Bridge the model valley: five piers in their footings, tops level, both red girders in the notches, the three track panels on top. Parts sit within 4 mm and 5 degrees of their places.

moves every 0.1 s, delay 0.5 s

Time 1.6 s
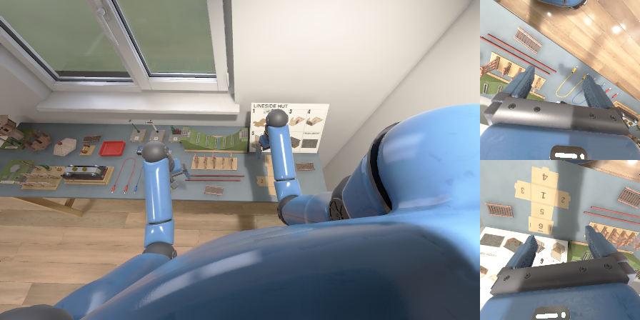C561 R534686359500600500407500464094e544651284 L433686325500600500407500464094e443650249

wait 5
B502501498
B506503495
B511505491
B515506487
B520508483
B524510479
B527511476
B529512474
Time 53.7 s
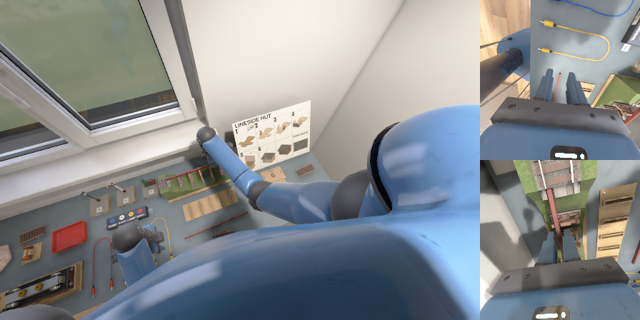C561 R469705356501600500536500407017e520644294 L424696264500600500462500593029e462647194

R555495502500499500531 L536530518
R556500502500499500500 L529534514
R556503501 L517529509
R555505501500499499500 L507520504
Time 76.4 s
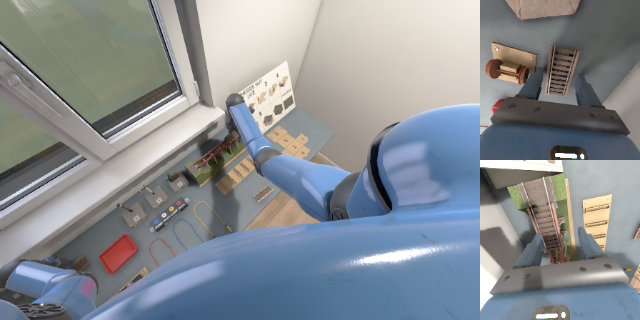C561 R498696390500600500569500427074e525632317 L325729241500600500424500565063e399640231

R526507451
R525509451500501500500
R525512451
R524517453499501500500
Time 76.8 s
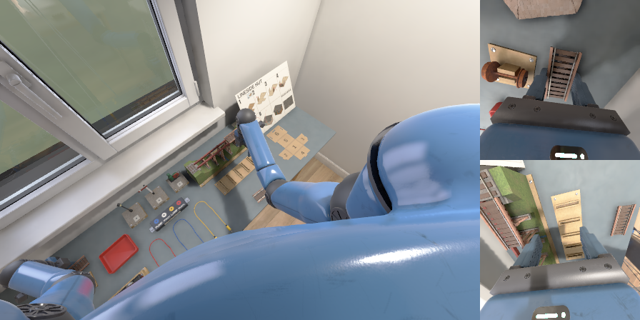C561 R508697369499600500567501426074e534646296 L325730242500600500424500565048e397639231

R523522456499502499500
R520530462
R516538469500502500500
R510535480
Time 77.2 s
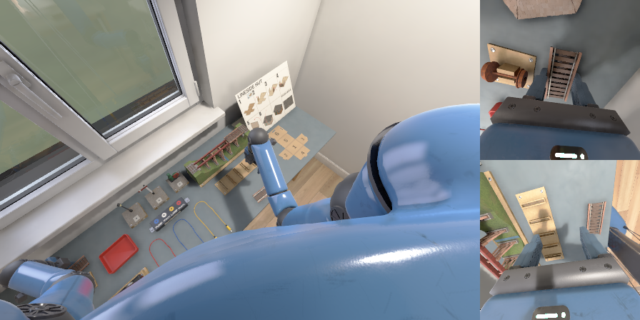C561 R519700347500600501566501425074e543653275 L325730241500600500424500565047e397639231

R505526491500501500500
R502515498
hold
hold
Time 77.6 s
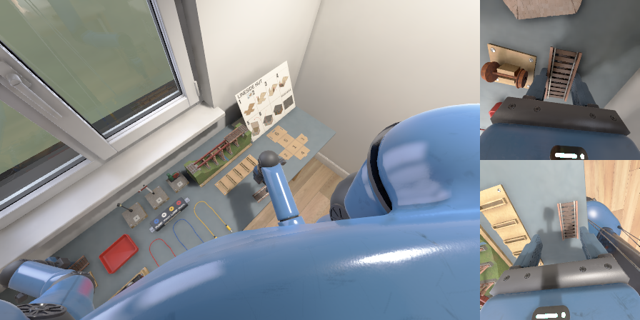C561 R529711329500600500565500424074e549653254 L325730242500600500424500565047e397639231

hold
L500488500
L501475501
L508462503
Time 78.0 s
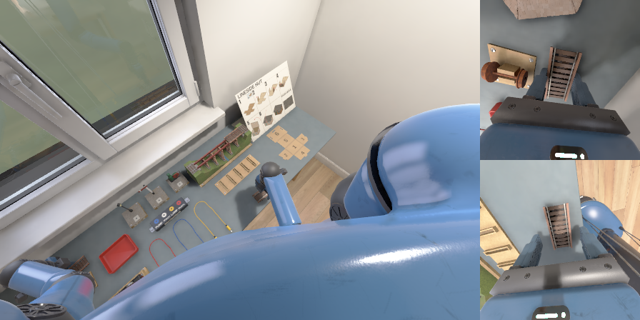C561 R531721325500600500564500423074e550652248 L325730241500600500424500565047e397639231

L516454506500501500500
L527456511
L536463516500501499500
L542473519
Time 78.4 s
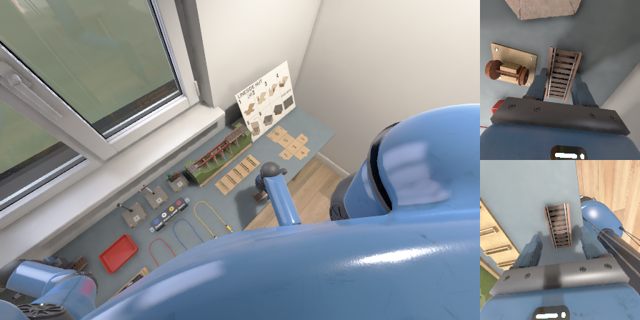C561 R531721326500600500564500423074e550652249 L325727242500600500424500565047e398640231

L546480520501501499500
L548487522
L549490524500501499500
L548492526
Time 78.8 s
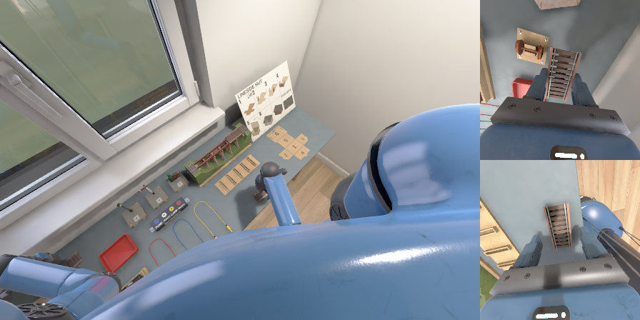C561 R531721326500600500564500423074e550652249 L333709245499600500424499565047e410646230

L547493528500501499500
L546495530
L545496532
L544496534501501500500
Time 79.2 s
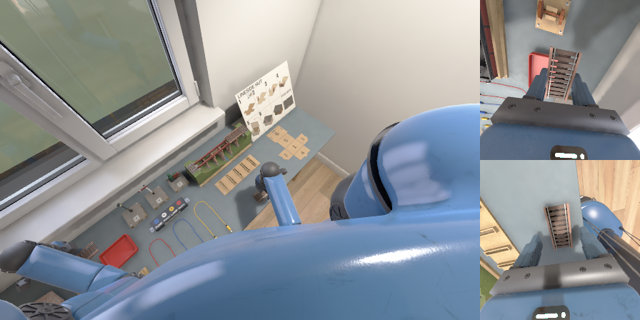C561 R531721326500600500564500423074e550652249 L353701254499600501425499566047e427651230

L543496535
L542497536500501499500
L541498536500501499500
L540499538
